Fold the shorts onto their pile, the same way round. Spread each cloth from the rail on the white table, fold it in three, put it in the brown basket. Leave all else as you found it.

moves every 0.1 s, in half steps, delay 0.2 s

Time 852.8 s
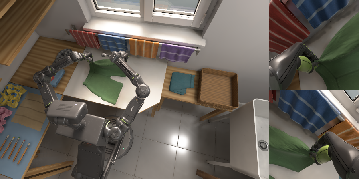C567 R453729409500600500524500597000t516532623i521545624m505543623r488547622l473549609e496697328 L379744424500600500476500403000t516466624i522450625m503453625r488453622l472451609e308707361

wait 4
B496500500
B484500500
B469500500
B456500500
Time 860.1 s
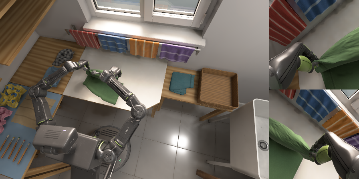C567 R442726372500600500524500597000t516532623i521545624m505543623r488547622l473549609e489695294 L374745404501600500476500403000t517465624i522450626m503453625r488453622l472451609e307707333

hold
hold
R502498498
hold
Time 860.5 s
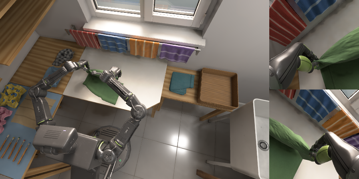C567 R442726372500600500524500597000t517532623i521545624m505543623r488547622l473549609e489695294 L373745404501600500476500403000t517465624i522450626m503453625r488453622l472451609e307707333

hold
hold
hold
hold
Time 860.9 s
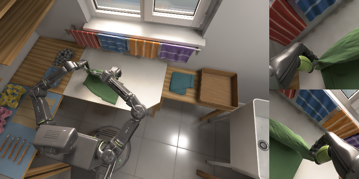C567 R442726372500600500524500597000t517532623i521545624m505543623r488547622l473549609e489695294 L373745404501600500476500403000t517465624i522450626m503453625r488453622l472451609e307707333

R499502490 L500500496
R496508482 L497504492
R494514476 L495508486
R491520471 L494510482
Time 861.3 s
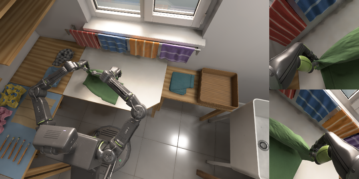C567 R441727371500600500524500597000t517532623i521545624m505543623r488547622l473549609e490695294 L373745404501600500476500403000t517465624i522450626m503453625r488453622l472451609e307708332

R489524465 L494512480498500502500
R487528463498500498500 L494514478
R489530463 L494514480
R489532465 L494514482
